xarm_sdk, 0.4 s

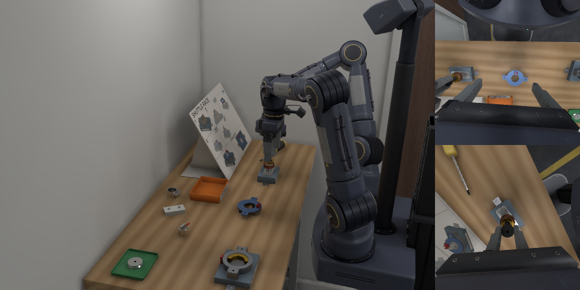R 404 -245 960, 0 0 -100, -91 41 0, 26. L 343 -31 1062, 0 0 -100, 0 100 0, 110. Base. Camera -4 1431 1737, 32 -86 -40, -94 -34 0
right.set_servo_cartesian([404.3, -245.1, 959.9, -179.8, 0.0, -114.4])
right.set_gripper_position(201)
left.set_servo_cartesian([343.3, -31.1, 1062.2, -179.9, 0.0, 180.0])
left.set_gripper_position(850)
base.move(0.0, 0.0, 0.0)

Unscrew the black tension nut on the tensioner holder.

right.set_servo_cartesian([404.3, -245.4, 959.9, -179.9, 0.1, -60.9])
right.set_gripper_position(137)
left.set_servo_cartesian([343.2, -31.2, 1062.1, -179.9, 0.0, 180.0])
